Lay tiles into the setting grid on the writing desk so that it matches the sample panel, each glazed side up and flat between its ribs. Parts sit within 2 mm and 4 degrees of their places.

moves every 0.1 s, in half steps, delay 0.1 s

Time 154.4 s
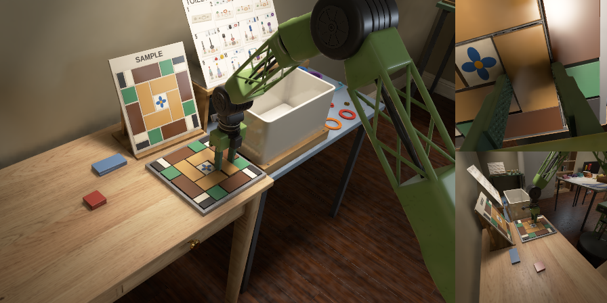C537 R516718513499600500571500571045e564570450

hold
R500500500500500500510
R500500500500500500503
R500498500
R502484499
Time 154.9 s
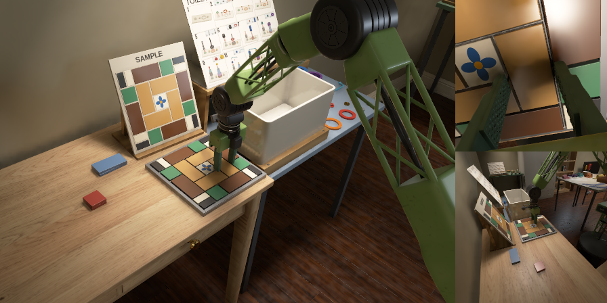C537 R516718513499600500571500571052e564570450

R502468499
R500462500
R498472501
R500484500
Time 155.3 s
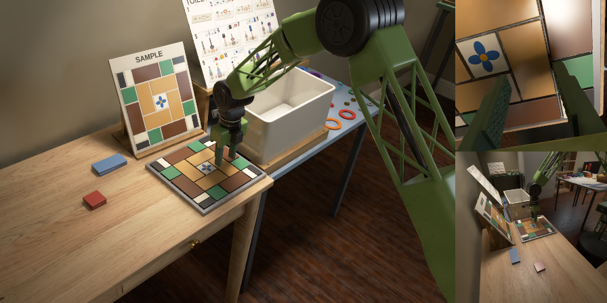C537 R517712513499600501571500571048e566567448

hold
R500500500
hold
R499496498500500500540
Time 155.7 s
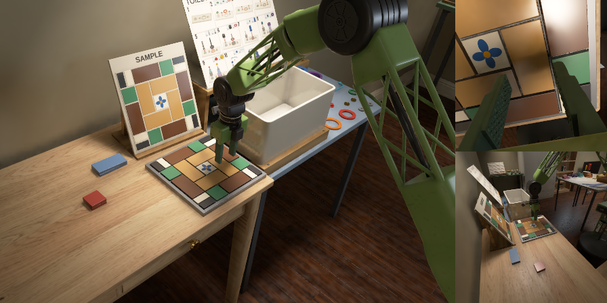C537 R517710513499600500571500571048e567566447

R502478489500500500540
R507454474500500500540
R510426454500500500540
R514410438500500500528
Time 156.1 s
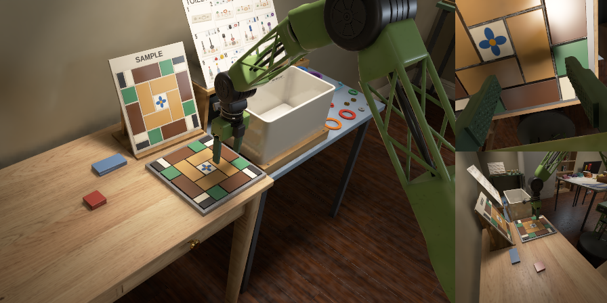C537 R517704509499600501571500571083e568563444

R516406431
R518410430499500498500
R516416431
R515420432
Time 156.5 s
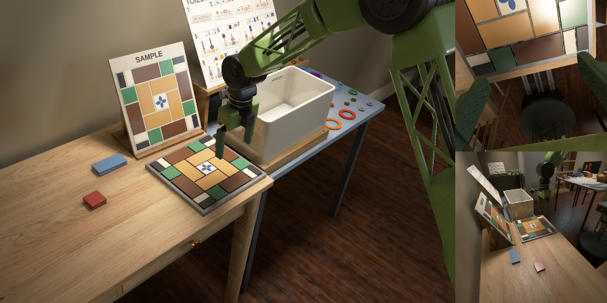C537 R521684495500600501571500571104e576547428

R514428438
R513440448
R510460464
R504478481
